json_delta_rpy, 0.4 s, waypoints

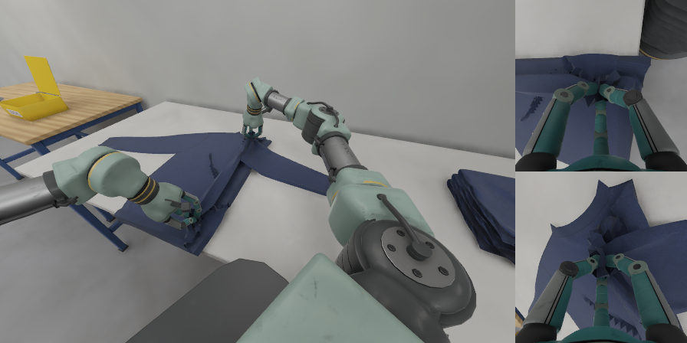R 669 -513 80, 36 -16 -92, -77 50 -39, 4, tips 0 -6 147, 8 8 146, -10 7 146. L 426 -99 65, -9 -40 -91, -83 53 -15, 4, tips 0 4 146, 10 -8 147, -12 -7 146. Base. Head -41 41. Camera 90 -57 490, 57 -49 -66, -65 -76 0

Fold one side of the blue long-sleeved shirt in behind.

{"right": {"position": {"x": 15.4, "y": 7.7, "z": -19.6}, "rotation": {"roll": -1.2, "pitch": -2.5, "yaw": 0.0}, "grip": 0.17, "thumb": {"thumb_x": 0.0, "thumb_y": 24.1, "thumb_z": -15.9}, "index": {"index_x": -27.3, "index_y": -19.1, "index_z": -22.5}, "middle": {"middle_x": 26.5, "middle_y": -17.1, "middle_z": -21.2}}, "left": {"position": {"x": 12.1, "y": 5.8, "z": -12.5}, "rotation": {"roll": -3.0, "pitch": 0.4, "yaw": -0.1}, "grip": 0.16, "thumb": {"thumb_x": 0.0, "thumb_y": -22.7, "thumb_z": -15.8}, "index": {"index_x": -28.1, "index_y": 18.6, "index_z": -22.6}, "middle": {"middle_x": 27.8, "middle_y": 16.5, "middle_z": -20.6}}, "base": {"forward": 0.0, "left": -0.2, "turn_left": 0.0}}
